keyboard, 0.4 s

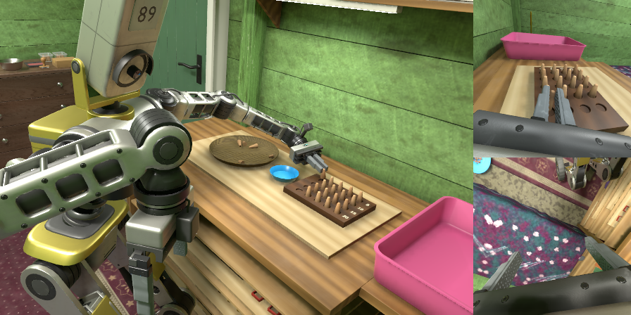R -79 382 399, 0 100 0, 23 0 97, 110. L 326 558 1112, 46 20 -87, -89 12 -44, 11. Base. Camera 636, 3 43 90, 100 -6 0

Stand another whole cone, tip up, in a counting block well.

L> d1 k2 j4 x3
